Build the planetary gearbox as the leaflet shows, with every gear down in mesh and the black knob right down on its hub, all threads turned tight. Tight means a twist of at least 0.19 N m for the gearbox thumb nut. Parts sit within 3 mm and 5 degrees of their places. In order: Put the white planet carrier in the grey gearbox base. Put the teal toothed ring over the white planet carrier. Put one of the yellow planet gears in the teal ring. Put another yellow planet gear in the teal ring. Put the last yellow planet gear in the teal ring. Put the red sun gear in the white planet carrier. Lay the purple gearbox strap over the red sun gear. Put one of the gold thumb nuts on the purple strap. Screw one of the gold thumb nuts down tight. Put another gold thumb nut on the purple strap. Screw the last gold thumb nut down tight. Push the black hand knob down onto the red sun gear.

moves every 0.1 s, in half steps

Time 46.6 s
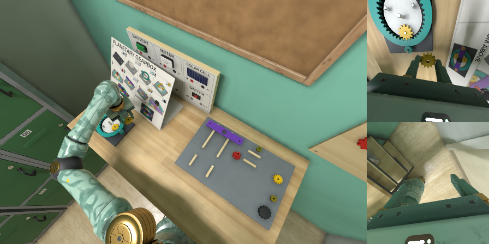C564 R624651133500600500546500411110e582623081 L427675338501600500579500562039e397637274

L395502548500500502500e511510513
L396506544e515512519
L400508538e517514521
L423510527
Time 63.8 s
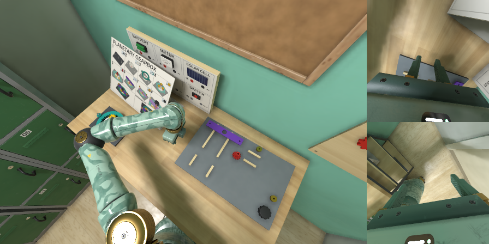C564 R624651133500600500546500411110e582624081 L485678313499600500544500590034e418628296

L615502473500502498500
L614502471500504498500
L614502471
L614502471e612492529
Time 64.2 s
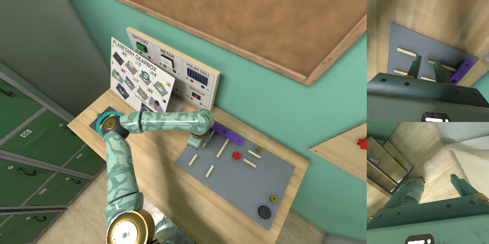C564 R624651133500600500546500411110e582624081 L512679307500600500547501588034e440628306

L613502473502502498500e609490519
L613502473502504498500e613492511
L612504471
L611502473500502498500
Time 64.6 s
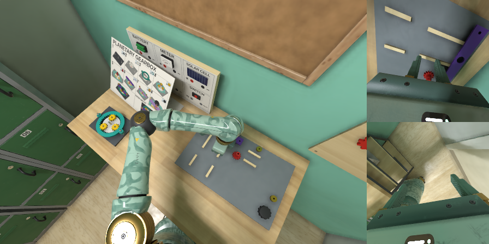C564 R624652133500600500546500411110e582624081 L535680301499600500548501588034e464626309

L607502473
L585508479502502498500
L553514487
L526514496
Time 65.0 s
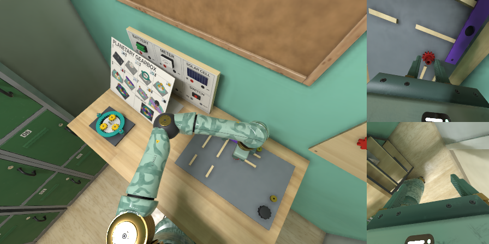C564 R624652133500600500546500411110e582624081 L553682296499600500549501587034e481627306

hold
hold
hold
hold
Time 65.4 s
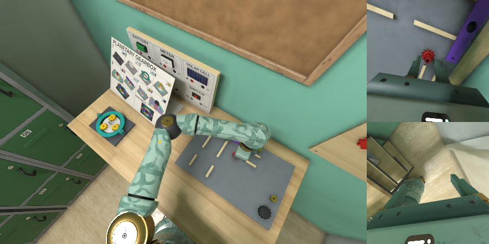C564 R624651133500600500546500411110e582624081 L554683296500600500549500587034e482627306

L500512500
L500526500
L502530498
L500524498
